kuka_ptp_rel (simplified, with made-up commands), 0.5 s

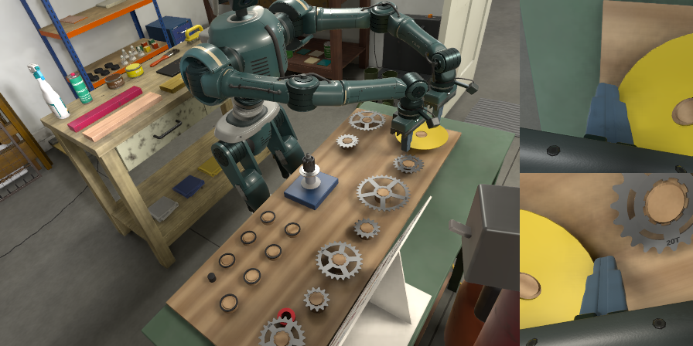R joints 85 -13 -97 34 -88 82 -123, 563 64 40, 0 1 -100, -17 -98 -1, 0. L joints 88 31 -100 62 -87 79 -158, 590 236 41, 1 0 -100, -16 -99 -1, 0. Torso joints 443. Base. Camera 878 -834 774, -57 51 -65, 76 63 -17

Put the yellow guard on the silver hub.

R: PTP_REL {A1 3.91, A2 3.90, A3 1.40, A4 7.45, A5 1.14, A6 2.86, A7 3.32}
R: GRIP(0.2)
L: PTP_REL {A1 3.46, A2 0.81, A3 1.04, A4 3.16, A5 0.86, A6 3.61, A7 2.14}
L: GRIP(0.2)
